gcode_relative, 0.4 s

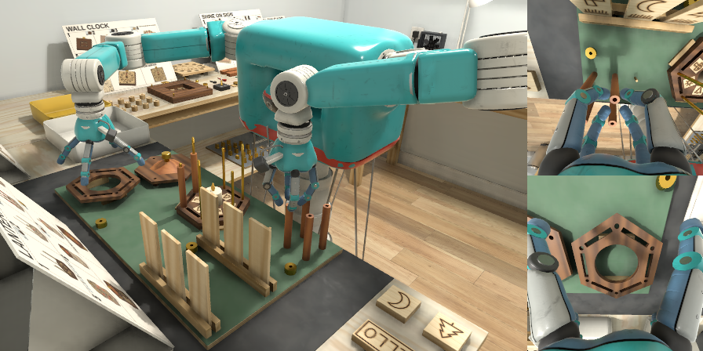R 531 -201 85, -1 0 -100, 72 -70 0, 126, tips 0 -94 109, 94 0 110, 0 94 110, -94 0 110. L 352 233 123, 0 0 -100, 77 -63 0, 24, tips 0 19 124, 19 0 123, 0 -19 123, -18 0 123. Base. Camera 836 662 524, -61 -63 -48, -73 68 2

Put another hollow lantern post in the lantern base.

T1 G91 G1 X0.1 Y0.0 Z-0.1
T2 G91 G1 X0.8 Y0.1 Z-15.7
